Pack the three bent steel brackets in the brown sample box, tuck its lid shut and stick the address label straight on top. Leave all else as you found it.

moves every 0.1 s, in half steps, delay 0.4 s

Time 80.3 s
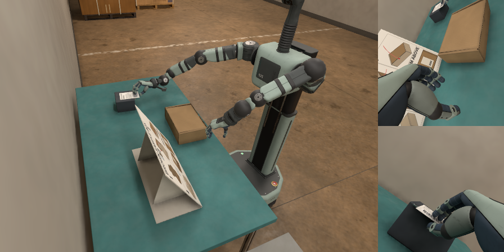C539 R430699566443563447436426480010t513526605i517546606m503550605r490551603e529652608 L542682458509599507596493472050t512492605i518429605m503430605r490429602e623598459

Rt500508497i500494498r500499500
Rr500499500
hold
Ri499494498m501495499
Rt500507498i499493497m501495498r500499500
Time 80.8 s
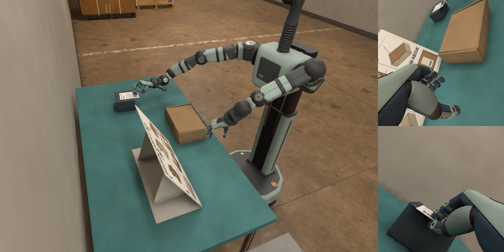C539 R430699566443563447436425480006t513528605i518543606m503549606r490550602e529653608 L542682458509599507596493472050t512492605i518429605m503430605r490429602e623599459

Rt500508498
Rt501509497i499493497r500498499
R504502500
R504500500i499492497m500495498
R507494501
R507486501
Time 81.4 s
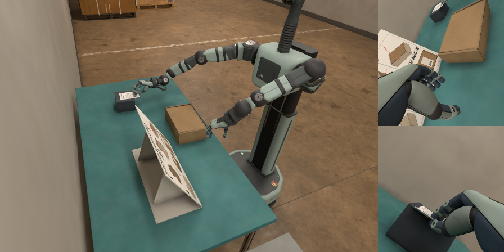C539 R430699566443562447437425480002t513530604i518542605m504548606r490549602e529653608 L542682458509599507596493472050t512492605i518429605m503430605r490429602e623599459

R507476501
R510466502
R513456503i499491497m500499500
R510450502t501505499i499494498r500501500
R506444499t501503500i499495498
